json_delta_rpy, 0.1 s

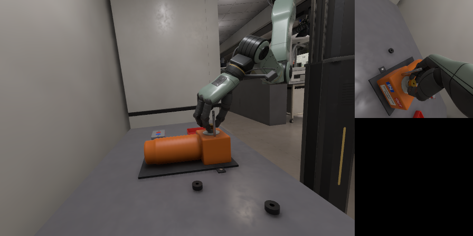R 426 431 127, 20 -26 -94, 80 61 0, 19, tips 20 38 148, 30 76 149, 8 77 149, -13 49 73. Camera 391 964 260, 27 -94 -19, -96 -26 -10

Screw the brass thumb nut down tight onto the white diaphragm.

{"arm": {"position": {"x": 1.1, "y": 0.6, "z": 0.0}, "rotation": {"roll": -0.1, "pitch": 0.3, "yaw": -8.7}, "grip": 0.04, "thumb": {"thumb_x": 0.9, "thumb_y": 3.1, "thumb_z": -1.1}, "index": {"index_x": -0.2, "index_y": -1.8, "index_z": -0.1}, "middle": {"middle_x": -0.8, "middle_y": -1.7, "middle_z": 0.1}, "ring": {"ring_x": 0.0, "ring_y": 0.9, "ring_z": -1.5}}}
